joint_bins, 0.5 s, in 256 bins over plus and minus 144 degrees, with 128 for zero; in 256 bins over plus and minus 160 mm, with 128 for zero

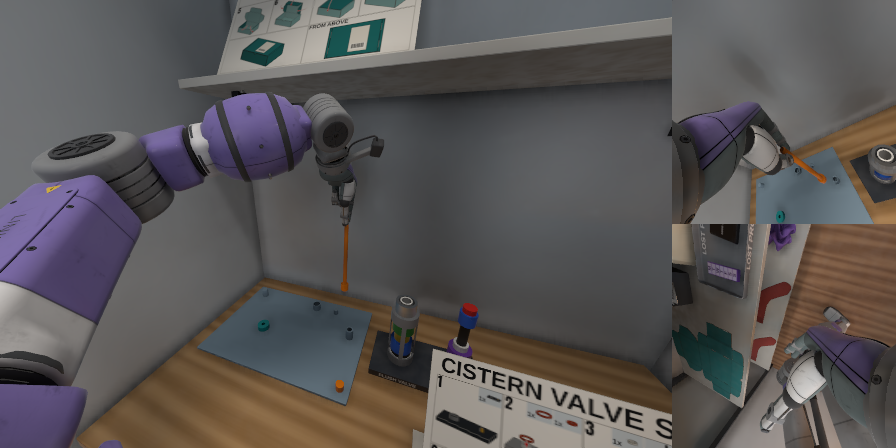R joints -22 30 -10 103 -100 42 -117, 140 -107 677, 11 99 -13, 17 -14 -97, 96, tips 15 -12 123, 21 106 124, 4 106 125, -13 107 122. L joints 152 54 -108 92 80 -82 57, 573 316 1202, 1 0 -100, -92 -39 -1, 0, tips 15 -37 124, 17 -57 125, 7 -44 63, -10 -42 56. Torso joints 443. Base. Head 35 20. Camera 158 54 1368, 77 54 -34, 57 -82 0

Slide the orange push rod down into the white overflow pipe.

128 128 128 128 128 128 128 255 128 128 128 128 128 128 128 128 128 128 128 128 127 115 130 123 130 126 135 0 128 128 128 128 128 128 128 128 128 128 128 128 128 128 128 128 128 128
